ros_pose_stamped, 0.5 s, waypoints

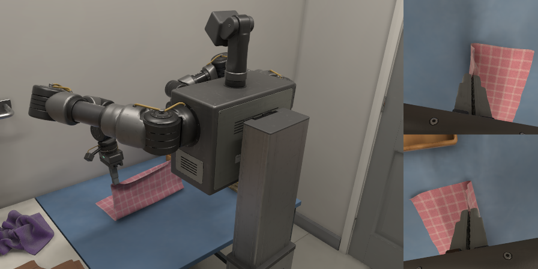R 459 -134 962, -14 6 -99, -99 -5 13, 2. L 447 185 968, -16 -7 -99, 98 -14 -15, 2. Base. Camera -690 844 1755, 65 -63 -41, -68 -73 4
right_pose: {position: {x: 0.4594, y: -0.1337, z: 0.9617}, orientation: {x: 0.720, y: -0.690, z: -0.070, w: 0.025}}
right_gripper: {position: 0.0021}
left_pose: {position: {x: 0.4470, y: 0.1846, z: 0.9679}, orientation: {x: -0.752, y: -0.653, z: 0.082, w: 0.026}}
left_gripper: {position: 0.0016}
base: {forward: 0.0000, left: 0.0000, turn_left: 0.000}

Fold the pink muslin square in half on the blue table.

right_pose: {position: {x: 0.5138, y: -0.1370, z: 0.9264}, orientation: {x: 0.721, y: -0.686, z: -0.084, w: 0.041}}
right_gripper: {position: 0.0025}
left_pose: {position: {x: 0.5014, y: 0.1845, z: 0.9307}, orientation: {x: -0.697, y: -0.710, z: 0.092, w: 0.054}}
left_gripper: {position: 0.0005}
base: {forward: 0.0001, left: 0.0000, turn_left: 0.000}
